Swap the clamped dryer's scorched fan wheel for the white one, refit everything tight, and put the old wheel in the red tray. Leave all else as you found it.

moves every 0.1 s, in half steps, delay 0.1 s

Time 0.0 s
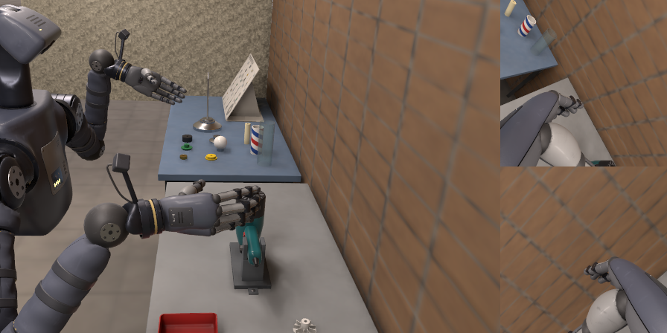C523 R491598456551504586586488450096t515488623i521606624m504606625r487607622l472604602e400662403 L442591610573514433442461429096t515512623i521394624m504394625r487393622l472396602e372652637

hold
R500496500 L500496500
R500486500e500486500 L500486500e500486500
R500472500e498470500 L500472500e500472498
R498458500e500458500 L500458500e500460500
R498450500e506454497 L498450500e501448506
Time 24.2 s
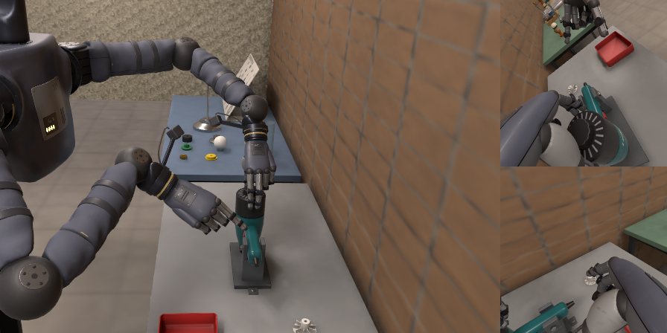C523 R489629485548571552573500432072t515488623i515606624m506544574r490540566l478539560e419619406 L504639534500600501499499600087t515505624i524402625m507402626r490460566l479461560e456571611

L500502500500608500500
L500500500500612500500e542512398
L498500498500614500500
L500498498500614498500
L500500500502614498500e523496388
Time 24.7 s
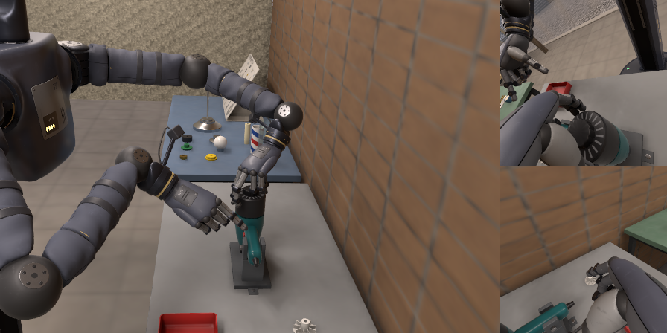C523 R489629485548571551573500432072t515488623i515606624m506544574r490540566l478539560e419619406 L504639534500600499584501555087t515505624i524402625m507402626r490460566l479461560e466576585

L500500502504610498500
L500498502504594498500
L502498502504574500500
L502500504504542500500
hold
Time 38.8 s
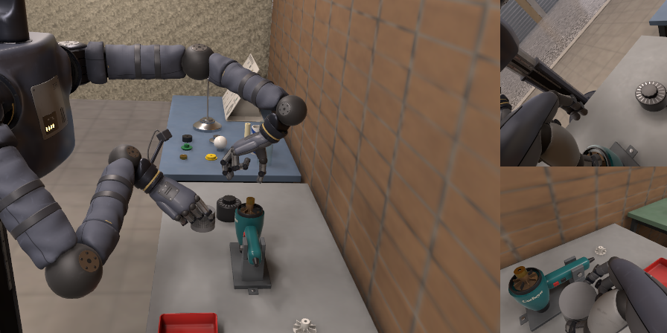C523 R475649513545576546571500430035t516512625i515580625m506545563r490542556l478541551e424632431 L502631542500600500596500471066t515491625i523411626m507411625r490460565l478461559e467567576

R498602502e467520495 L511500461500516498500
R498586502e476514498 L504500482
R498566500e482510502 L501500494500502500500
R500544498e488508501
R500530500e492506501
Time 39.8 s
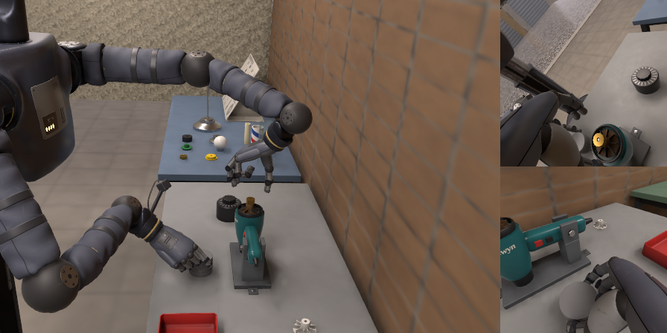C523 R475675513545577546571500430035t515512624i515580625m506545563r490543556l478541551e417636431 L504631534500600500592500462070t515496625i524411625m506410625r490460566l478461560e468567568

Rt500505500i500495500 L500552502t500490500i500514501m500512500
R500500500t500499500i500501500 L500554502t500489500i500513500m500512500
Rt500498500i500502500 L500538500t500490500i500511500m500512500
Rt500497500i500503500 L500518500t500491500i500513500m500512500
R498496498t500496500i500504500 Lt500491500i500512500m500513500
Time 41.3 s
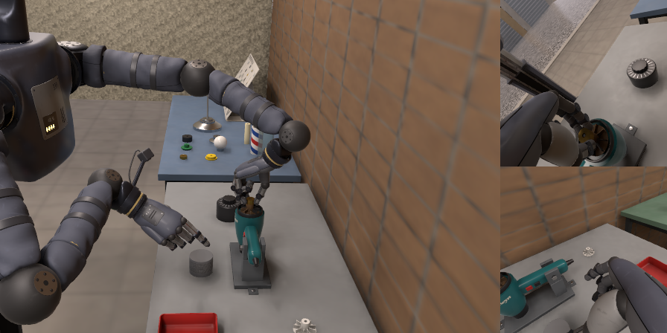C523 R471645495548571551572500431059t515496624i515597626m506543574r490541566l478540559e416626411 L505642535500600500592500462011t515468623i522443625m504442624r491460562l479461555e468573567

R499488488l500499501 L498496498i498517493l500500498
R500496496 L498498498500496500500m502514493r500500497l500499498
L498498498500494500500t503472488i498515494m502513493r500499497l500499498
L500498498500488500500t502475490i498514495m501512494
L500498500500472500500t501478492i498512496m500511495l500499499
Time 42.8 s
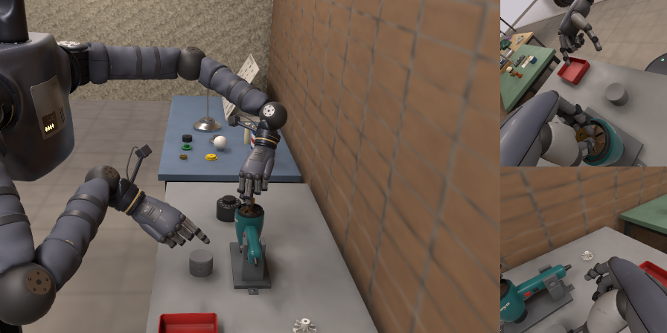C523 R471643494549571551572500431059t515496624i515597626m506544574r490540566l478539560e415625409 L503642535499600501517499598005t517464623i523449623m500440625r490457556l478458551e457570609

R502502498 L510498499500410496500t500479492m505519491e473452542
L508498501500424496500t496483494m503515493e484438519
L506498501500444498500t494488496i498506498m500513494
L508498503500460498500t493494498i499504498m503510495
L506500505500468498500t493496499i500501500m501509496
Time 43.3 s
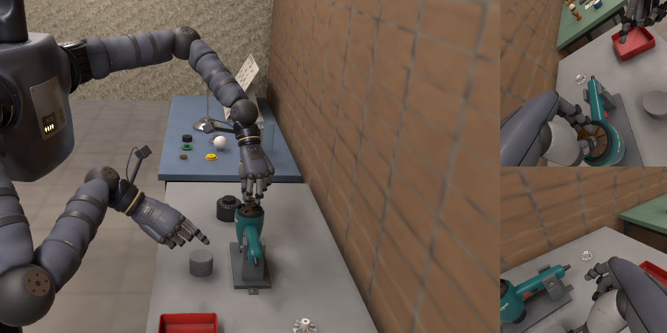C523 R471644494549571551572500431059t515496624i515597626m506544574r490540566l478539560e415625409 L504642534499600500457499590008t518467624i523448624m506439626r490457556l478458551e454557613

L506500505500470498500t495497499i500499501m500508497
L506500505502468498500t496499499i500498501m500507497l500500501
L507500507502468498500t497499499i500498500m500506497r499500502l501501502
L505502508502470500500t498500499i500498500r500501503l501501503e503460470
L502502504502462500500t498498500i499500500m500508497r500501503l501501503e498524520
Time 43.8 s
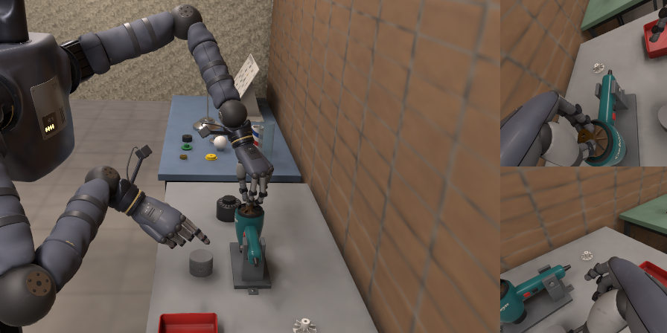C523 R471644493549571551572500431059t515496624i515597626m506544574r490540566l478539560e415625409 L504642534499600500434500575013t516469624i524445625m507439626r490458558l479459553e455543604

L503502506502448500500t499492498i499503499m499509496e494566549
L503500508502442498500t501484496i498507498m499513495e497570538
L503500508502436498500t502479493i498510496m499515493r500499499l500500499
L503500508502416498500t501483494r500499498l500500498
L503500506502398500500t499487496i498509497m499513494r500499497e530520451
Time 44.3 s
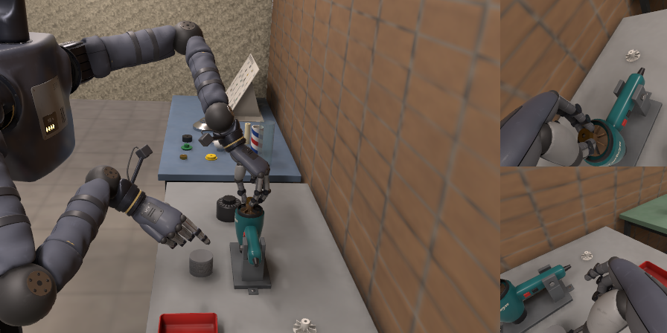C523 R471644494549571551572500431059t515496624i515597626m506544574r490540566l478539560e415625409 L504642534499600499404500527010t517467624i524445625m507439627r490458559l478459553e456557609

L501500506502388500500t498490497i498507498m499512495l500499498
L499500506502386500500t498492498i498505498m499510496e537514419
L497500506502388500500t497494498i498504498m500509496
L495500506504388502500t498496499i499503499m500508497e529524413
L494500504502388502500t498497499m500507497r500500501l501501501e523518414
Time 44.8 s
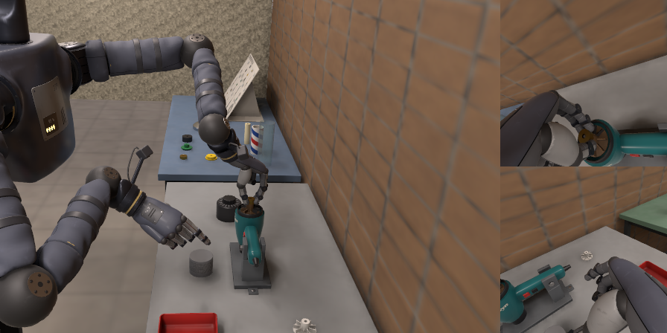C523 R471644494549571551572500431059t515496624i515597626m506544574r490540566l478539560e415625409 L505642534500600499427499432013t516469624i524444625m507440627r490457557l478458551e465562589

L492500503502388502500i499503499r500501502l501501502
L492500501502388502500t499497499r500501503l501501503e510528431
L492500501502394502500m499506498r500501503l500501503
L492498499500412502500t499496499
L492500497500436502500t499490498i499505499m499508497
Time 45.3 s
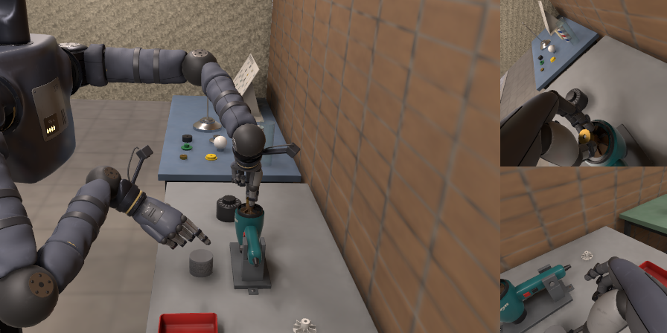C523 R471644494549571551572500431059t515496624i515597626m506544574r490540566l478539560e416626410 L505642535501600500514500401014t516471624i524444626m507440627r490459560l479460555e468570573

L494500497500466502500t500488497i499506498m499509496r499499498l500499498
L494500497500488502500
Lt499492498i499505498m499507496r500499497
Lt499494499i499504499m500506497l500499499
Lt498495499i499503499r500501500l501500500
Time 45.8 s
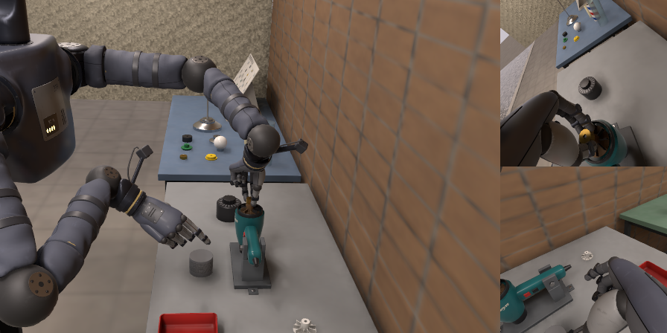C523 R471644494549571551572500431059t515496624i515597626m506544574r490540566l478539560e416626410 L505642535500600500530500405013t516471625i525444626m507441626r490458558l478459553e468572571

Lt498495499m500505498r500501501
R498498498 Lt498496499r500501502l501501502
Li499502499r500500503
Lt499497499m499504498l500501502
Lr500501502l500501502
Lr500501502
Lt499492498i499504499m500506498r500500501
Lt499496499i499502499m500503499
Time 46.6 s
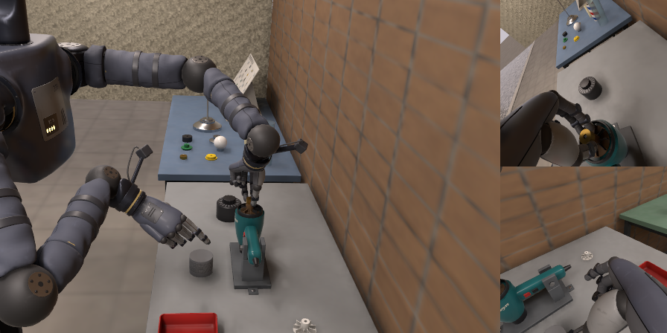C523 R471644494549571551572500431059t515496624i515597626m506544574r490540566l478539560e416626409 L505642535500600500530500405014t516471624i524443626m506441626r490459562l479461556e468572571

L496500494500504500500t500501500i500499500m500499500r500499499l500500499
L496500494500508500500t500502500i500498500m500498500r500500499
L496500496498514502500t500504500i500497500m500497500
L498500498498530502500t500504500i500497500m500496500
R498500500 L500500500500552500500t499505500i500491499m500492499r500500501l500500501e500478518
L500500500500576500500t499501500i499490499m500494499r500500502l500500502
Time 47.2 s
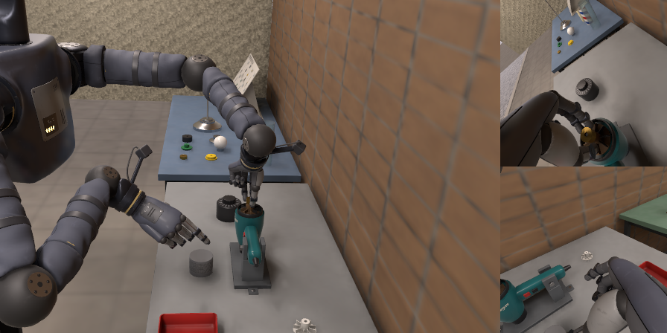C523 R471643494549571551572500431059t515496624i515597626m506544574r490540566l478539560e415625409 L504642534500600500514500401023t516475624i525438626m506436626r490459561l478461555e468569573

L500500500500594500500i499494499
L500500500500606500500i499499500r500500502l501500502e491460557
L500498502500610500500t499499500m500501500r500500502
L500498502500608500500l501500502
L498500500500608500500r500500502e476472576
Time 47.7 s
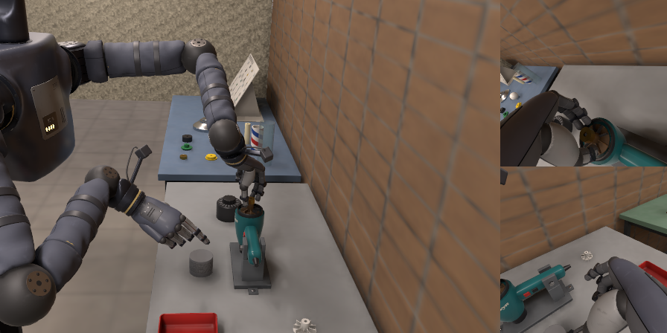C523 R471643494549571551572500431059t515496624i515597626m506544574r490540566l478539560e415625409 L504642534499600500430500428029t515475624i523431625m506431625r490459564l479461558e465561589

L498500500500610500500r500501501l500500501
L500500500500610500500e465482583
L500500500498608500500
L500500502498608500500e463478563
L502500502498592500500
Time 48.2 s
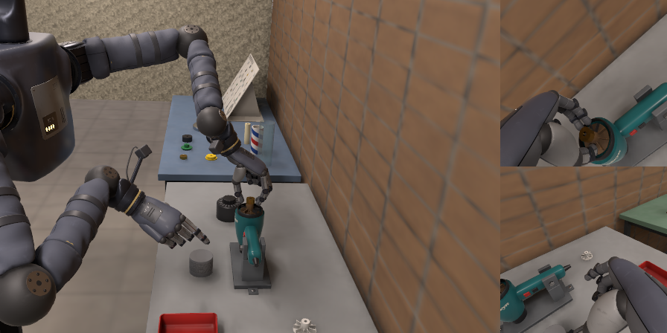C523 R471643494549571551572500431059t515496624i515597626m506544574r490540566l478539560e415625409 L504642534499600501402499521028t515475624i523431625m506432625r490460566l479461560e456555609

L504498500498564500500
L502498500500544500500
L500500500500538500500
L500500500500538500500
L502500502500538500500
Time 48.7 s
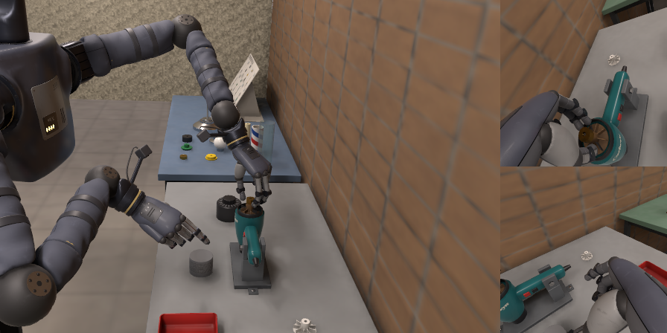C523 R471643494549571551572500431059t515496624i515597626m506544574r490540566l478539560e415625409 L504642534500600500427499568028t515475624i523431625m506432625r490460566l479461560e454549609

L504498502500538500500e500502502
L502498498500538500500
L498502500500538500500e493570539
L498500502500538500500e491578537
L498500502500536500500
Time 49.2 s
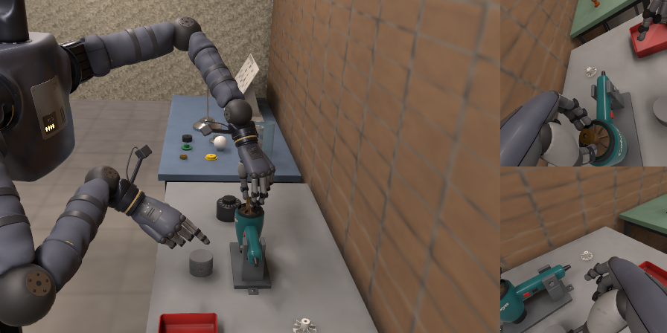C523 R471644494549571551572500431059t515496624i515597626m506544574r490540566l478539560e415625409 L504642534500600501454499589028t515475624i523431625m506432625r490460566l479461560e453559614

L500500500500540500500e497562512
Re502504502 L500500498500560500500e502582500
L500500502500580500500
L500500502498594500500
L500500498498606500500
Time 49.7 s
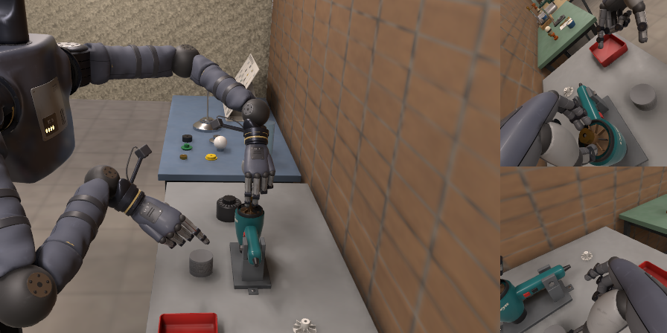C523 R471643494549571551572500431059t515496624i515597626m506544574r490540566l478539560e415625409 L504642535500600501506499600028t515475624i523431625m506432625r490460566l479461560e456576610

L500500498500610500500e544518404
L500500498502612500500
L500500498502612498500e538492384
L500500500502610498500
L502496502502610498500e523488392
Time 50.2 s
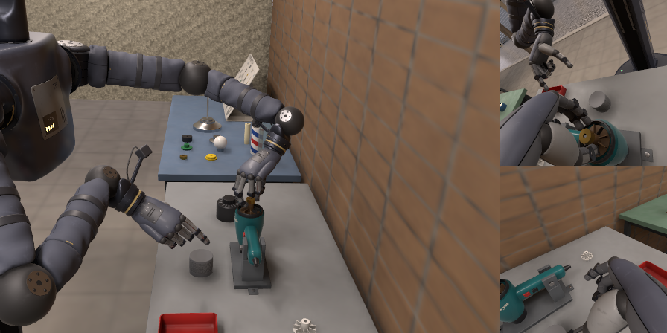C523 R471644494549571551572500431059t515496624i515597626m506544574r490540566l478539560e415625409 L504642534500600499587500548028t515475624i523431625m506432625r490460566l479461560e466578584

L500498500502612500500
L500498500504600498500
L500498502504578498500e504482455
L502498504502550498500
L502498502502522500500
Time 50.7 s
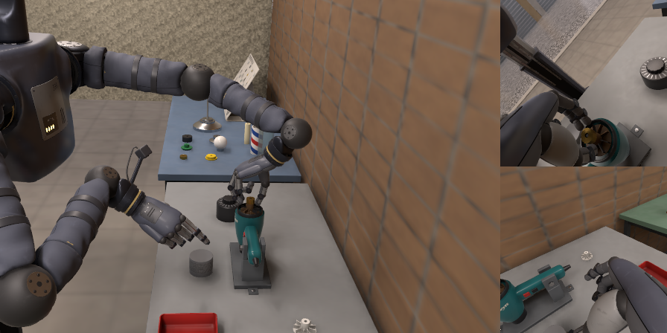C523 R471643494549571551572500431059t515496624i515597626m506544574r490540566l478539560e415625409 L504642534500600499594500466028t515475624i523431625m506432625r490460566l479461560e467575568

hold
hold
Lt500499500m500501500
L500500500t500495500i500508500m500505500
L500500500500498498500t500495500i500509500
